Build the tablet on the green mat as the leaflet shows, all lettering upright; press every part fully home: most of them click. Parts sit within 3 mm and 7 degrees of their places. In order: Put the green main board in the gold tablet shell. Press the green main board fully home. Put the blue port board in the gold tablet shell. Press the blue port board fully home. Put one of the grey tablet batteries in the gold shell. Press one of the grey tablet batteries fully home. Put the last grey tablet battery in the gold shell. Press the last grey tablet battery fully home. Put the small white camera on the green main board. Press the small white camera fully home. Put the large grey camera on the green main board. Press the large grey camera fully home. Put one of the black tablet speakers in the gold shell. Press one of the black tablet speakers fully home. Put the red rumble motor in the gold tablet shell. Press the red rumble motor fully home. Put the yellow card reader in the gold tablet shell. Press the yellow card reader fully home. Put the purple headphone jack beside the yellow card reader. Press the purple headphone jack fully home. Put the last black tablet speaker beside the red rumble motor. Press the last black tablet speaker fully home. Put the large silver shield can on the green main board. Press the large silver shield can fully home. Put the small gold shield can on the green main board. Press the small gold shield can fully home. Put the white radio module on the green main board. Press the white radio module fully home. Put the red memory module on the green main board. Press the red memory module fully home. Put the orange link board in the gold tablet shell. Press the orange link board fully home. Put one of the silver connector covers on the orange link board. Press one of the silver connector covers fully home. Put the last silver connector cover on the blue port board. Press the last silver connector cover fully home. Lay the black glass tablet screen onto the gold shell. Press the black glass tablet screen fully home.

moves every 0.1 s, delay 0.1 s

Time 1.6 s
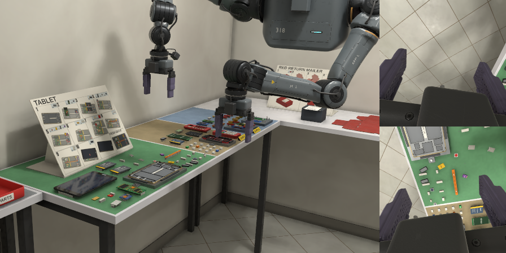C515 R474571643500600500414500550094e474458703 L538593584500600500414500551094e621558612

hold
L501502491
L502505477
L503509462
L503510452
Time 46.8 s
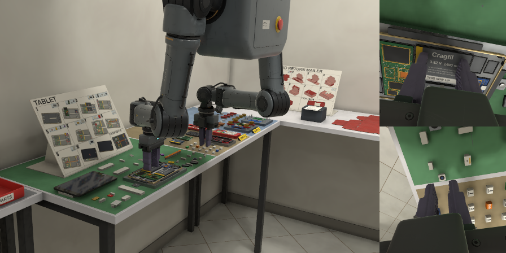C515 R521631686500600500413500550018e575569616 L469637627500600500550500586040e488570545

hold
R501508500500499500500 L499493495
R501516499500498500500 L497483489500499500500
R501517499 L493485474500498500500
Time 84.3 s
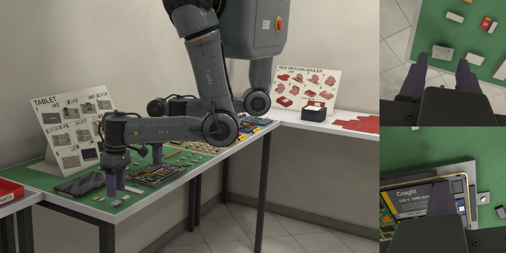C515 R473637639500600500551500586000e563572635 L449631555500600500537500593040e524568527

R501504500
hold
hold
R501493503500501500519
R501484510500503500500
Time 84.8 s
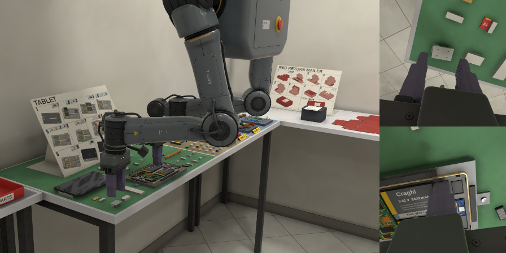C515 R474637639500600500551500586000e563572635 L448631555500600500537500593040e524568527

R500485527500509500500
R501493543500515500500
R502497549500517500500
R503499550500518500500
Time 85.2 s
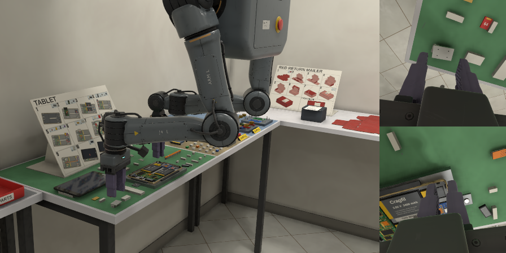C515 R474632650500600500562500579019e563572636 L448631555500600500537500593040e524568527

R502499550500518500500
R502499549500517500500
R501499540500514500500
R501499527501510500500
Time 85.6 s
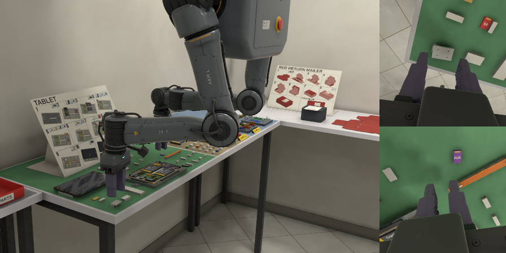C515 R475631672500600499581501559019e558572637 L448631555500600500537500593040e524568527

R501499513501505499500
R501500504
R500500500500500500500
hold
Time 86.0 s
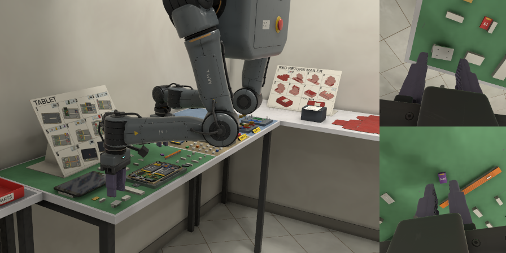C515 R475631679501600500586500551019e556571639 L449631555500600500537500593040e524568527

R500500500
R500502500
R500512500
R499522500500501500500
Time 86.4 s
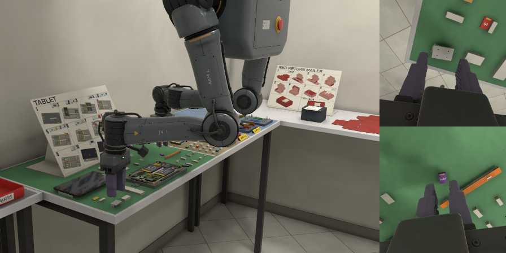C515 R476631679500600500586500551019e556571639 L449631555500600500537500593040e524568527

R499522500
R500517500
R500509501
R500503500
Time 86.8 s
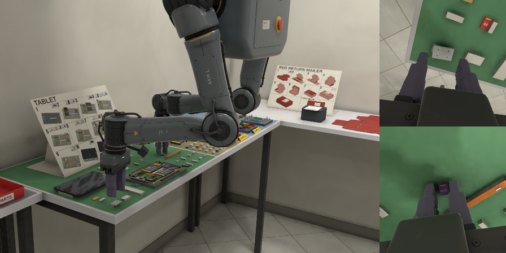C515 R475640679500600500586500551019e554571638 L448631555500600500537500593040e524568527

hold
R500500500500500500491
R500500500
hold
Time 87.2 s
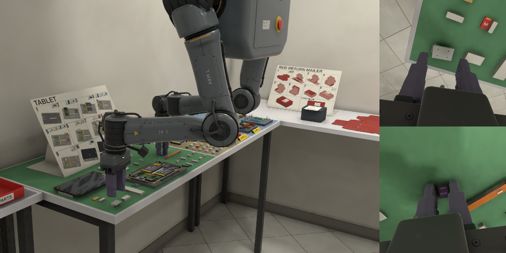C515 R475641679500600500586500551019e553571638 L449631555500600500537500593040e524568527

hold
hold
R500500500500500500497
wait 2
R500498500
R500492500
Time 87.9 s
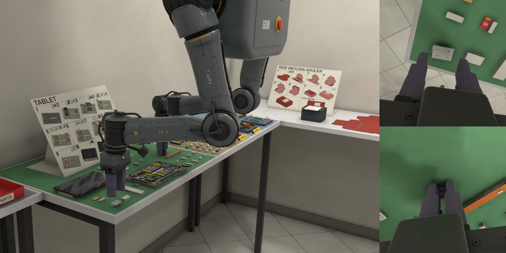C515 R475641679500600500586500551011e553571638 L449631555500600500537500593040e524568527

R500485499
R500480491501497500500
R501479482500492500500
R501487470500488500500
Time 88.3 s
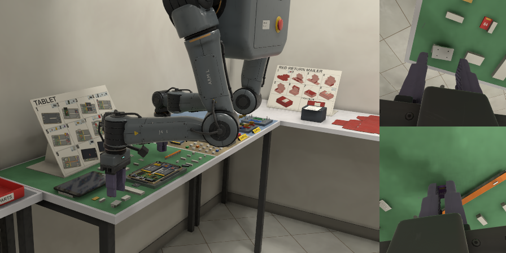C515 R475635678500600500585500552011e556571638 L448631555500600500537500593040e524568527

R501495462500485500500
R501499458500483500500
R501500458499483500500
R501500459499483500500
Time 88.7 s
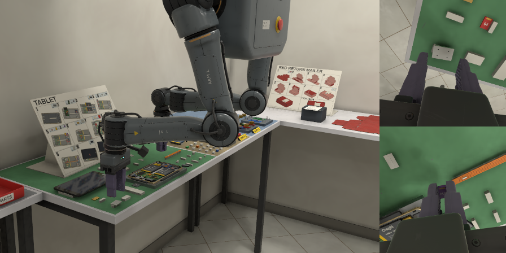C515 R476631660500600501570500572011e563572636 L449631555500600500537500593040e524568527

R500500461500484500500
R500501469500487500500
R500503479500491500500
R500506489
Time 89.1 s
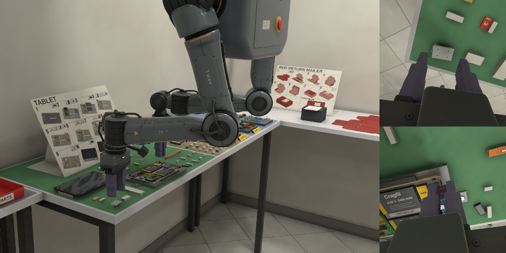C515 R476631646500600501554500584011e566572636 L449631555500600500537500593040e524568527

R500508496499499500500
R500506499
R500502500
hold
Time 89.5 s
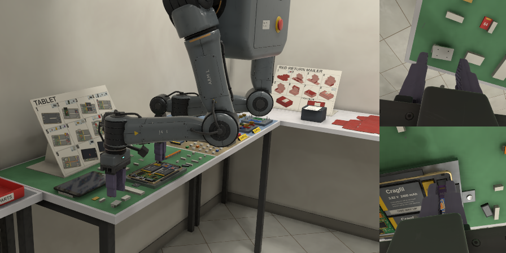C515 R476634643500600500550500586011e566572635 L448631555500600500537500593040e524568527

hold
R500503500
R500505500
R500505500
